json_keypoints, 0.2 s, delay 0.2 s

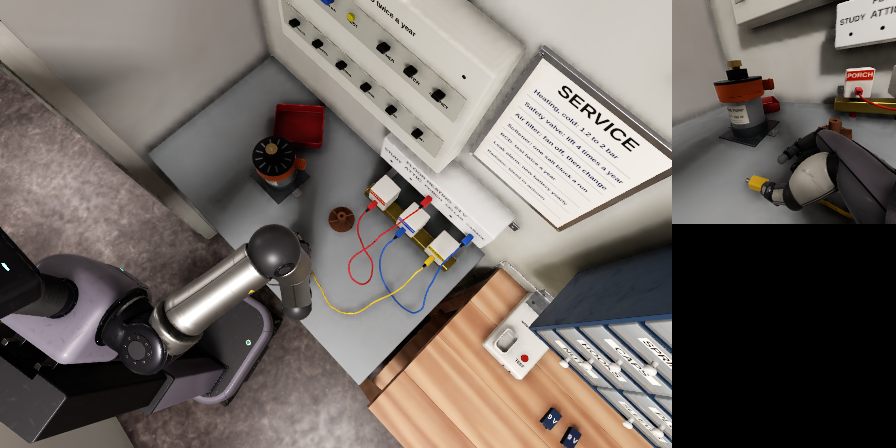R 389 -191 40, 15 81 -57, 98 -18 0, 17, tips 12 19 105, 13 60 105, 5 36 62, -8 34 56. Base. Camera 232 -443 1154, 23 14 -96, 53 -85 1
{"arm": {"points": [371.2, -287.7, 108.8, 371.2, -187.6, 40.0, 407.3, -194.3, 40.1], "thumb": [12.4, 18.9, 104.5], "index": [12.7, 60.1, 105.1], "middle": [5.3, 36.2, 62.5], "ring": [-8.3, 34.0, 55.6]}, "base": [0.0, 0.0, 0.000]}

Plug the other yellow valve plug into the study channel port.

{"arm": {"points": [375.7, -279.9, 96.2, 371.6, -179.8, 27.6, 408.0, -185.0, 27.8], "thumb": [12.6, 18.4, 104.4], "index": [12.8, 59.8, 105.1], "middle": [5.2, 36.3, 62.7], "ring": [-8.2, 34.0, 56.1]}, "base": [0.2, -0.1, 0.001]}
